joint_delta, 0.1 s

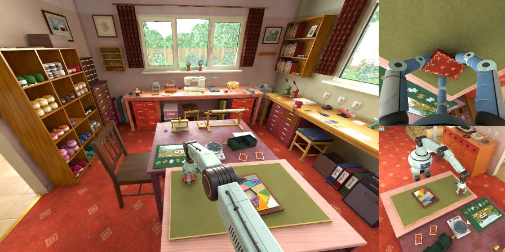R joints -10 75 34 -1 66 -92, 689 129 40, 1 0 -100, -22 98 0, 56, tips 0 -34 146, 33 19 147, -30 18 146. Torso joints 317. Base. Head -6 30. Camera 59 201 794, 86 -9 -50, -10 -99 0

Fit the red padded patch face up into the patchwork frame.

R509429632501412556485t500504499i496498499m505497499 B500500500
